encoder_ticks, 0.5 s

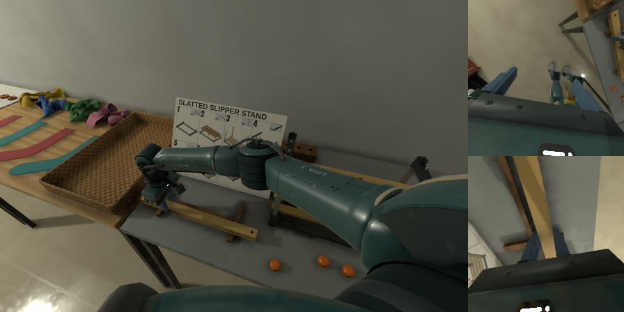R joints 67 -1 -87 45 -109 76 3, 546 -3 842, 0 1 -100, -71 71 0, 27. L joints 117 68 -102 112 -76 98 -136, 400 318 1144, 0 0 -100, 0 -100 0, 110. Torso joints 472. Base. Camera 105 -36 1406, 67 -32 -67, -43 -90 0
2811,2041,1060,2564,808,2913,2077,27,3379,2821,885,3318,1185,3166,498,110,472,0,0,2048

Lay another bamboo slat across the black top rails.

2855,2189,1077,2834,827,2997,2193,16,3379,2821,885,3319,1185,3166,498,110,472,0,0,2048
